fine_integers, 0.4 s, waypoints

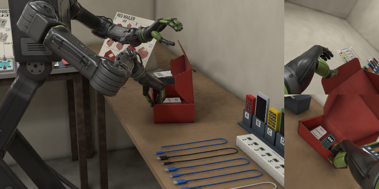R 425 -49 853, 0 1 -100, 98 22 1, 0, tips 17 43 122, 21 56 125, 5 53 124, -12 50 121, -28 53 109. L 510 39 1101, 72 -62 -31, -24 20 -95, 46, tips 15 -17 124, 21 -79 126, 4 -77 125, -12 -78 122, -28 -80 110. Base. Camera 356 -1595 1471, 2 94 -35, 100 -2 -1
42548,-4900,85310,-19656,-24498,-130,0,1686,4327,12193,2064,5570,12473,519,5291,12399,-1237,4956,12096,-2805,5272,10920,50950,3934,110100,-9262,20100,-14576,4644,1509,-1685,12419,2109,-7913,12566,418,-7744,12532,-1222,-7824,12181,-2760,-8015,10954,0,0,0

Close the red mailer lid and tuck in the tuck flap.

42226,-5021,84452,-19628,-24417,91,0,2127,7706,10022,1954,3470,11476,499,4315,11896,-1141,4627,11957,-2797,5268,10921,54357,3195,113407,-9267,20097,-14583,5199,1523,-1318,12426,2106,-7987,12572,419,-8004,12533,-1222,-8095,12181,-2769,-8264,10950,-6,0,1
